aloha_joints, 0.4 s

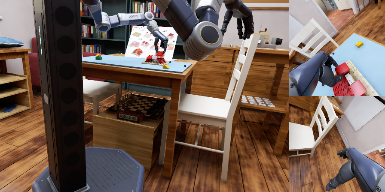R joints 60 47 -44 114 32 -106 21, 464 -344 930, 0 0 -100, 97 -26 0, 96, tips 15 -12 123, 21 106 124, 4 106 125, -13 107 122, -28 104 102. L joints 40 63 -67 64 85 -73 -54, 584 182 810, 0 -1 -100, -39 92 -1, 15, tips 15 -26 124, 15 -66 125, 7 -45 63, -10 -42 56, -22 -42 51. Torso joints 496. Base. Camera -354 -759 912, 63 72 -30, 76 -64 5
[0.700, 1.098, -1.171, 1.116, 1.490, -1.268, -0.938, 0.15, 0.015, -0.026, 0.124, 0.015, -0.066, 0.125, 0.007, -0.045, 0.063, -0.010, -0.042, 0.056, -0.022, -0.042, 0.051, 1.042, 0.824, -0.768, 1.988, 0.561, -1.845, 0.370, 1.00, 0.015, -0.012, 0.123, 0.021, 0.106, 0.124, 0.004, 0.106, 0.125, -0.013, 0.107, 0.122, -0.028, 0.104, 0.102, 0.496, 0.000, 0.000, 0.000]

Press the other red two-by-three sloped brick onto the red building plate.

[0.698, 1.063, -1.176, 1.091, 1.472, -1.241, -0.966, 0.00, 0.021, -0.067, 0.105, 0.024, -0.022, 0.101, 0.007, -0.045, 0.063, -0.011, -0.042, 0.056, -0.021, -0.041, 0.051, 1.042, 0.824, -0.768, 1.988, 0.561, -1.845, 0.370, 1.00, 0.015, -0.012, 0.123, 0.021, 0.106, 0.124, 0.004, 0.106, 0.125, -0.013, 0.107, 0.122, -0.028, 0.104, 0.102, 0.496, 0.000, 0.000, 0.000]
